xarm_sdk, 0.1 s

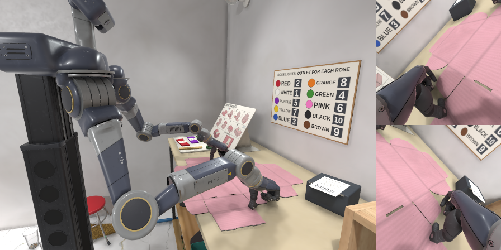R 590 -205 1, 11 4 -99, 93 34 12, 29, tips 16 17 107, 16 78 107, 6 44 74, -10 40 66, -21 39 60. L 589 172 1, 12 -4 -99, -94 33 -12, 30, tips 16 -16 107, 16 -78 107, 6 -44 74, -10 -40 66, -21 -39 59. Base. Camera 229 -733 414, 19 96 -21, 98 -20 -2
right.set_servo_cartesian([589.5, -204.8, 1.0, 173.0, -0.2, 110.2])
right.set_gripper_position(257)
right.move_thumb(15.9, 16.7, 106.9)
right.move_index(16.0, 77.7, 107.4)
right.move_middle(6.2, 43.7, 74.3)
right.move_ring(-9.7, 40.2, 66.3)
right.move_little(-21.2, 39.3, 59.9)
left.set_servo_cartesian([588.9, 172.0, 0.7, -173.0, 0.2, -109.6])
left.set_gripper_position(262)
left.move_thumb(15.7, -16.0, 106.8)
left.move_index(16.1, -77.5, 107.3)
left.move_middle(6.1, -43.7, 74.2)
left.move_ring(-9.8, -40.2, 65.8)
left.move_little(-20.8, -39.1, 59.4)
base.move(0.0, 0.0, 0.0)

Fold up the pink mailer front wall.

right.set_servo_cartesian([588.7, -203.9, -1.8, 173.0, -0.2, 110.1])
right.set_gripper_position(279)
right.move_thumb(17.5, 14.1, 107.0)
right.move_index(16.0, 77.8, 107.4)
right.move_middle(6.3, 43.7, 74.4)
right.move_little(-20.8, 39.2, 59.5)
left.set_servo_cartesian([588.0, 171.8, -0.1, -173.0, 0.1, -109.5])
left.set_gripper_position(267)
left.move_thumb(16.6, -14.5, 106.7)
left.move_index(16.1, -77.6, 107.3)
left.move_middle(6.1, -43.7, 73.5)
left.move_ring(-9.7, -40.5, 66.4)
left.move_little(-21.1, -39.1, 59.5)
